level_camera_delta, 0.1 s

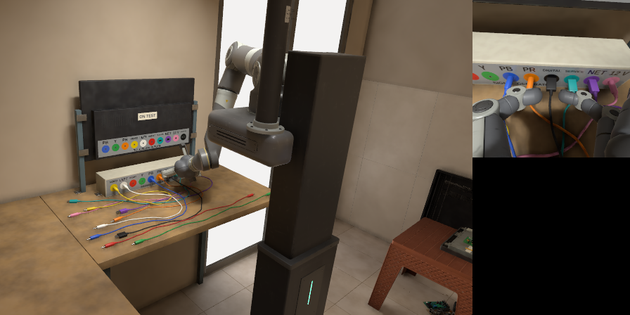R -227 615 1483, -58 53 63, 74 0 68, 24, tips 0 -26 157, 30 125 157, 0 21 160, -30 125 157. Base. Camera 675, 3 33 94, 100 -8 0

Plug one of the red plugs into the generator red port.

R511481491500508498497t500502501i500500500m500500500r500500499 B500500500
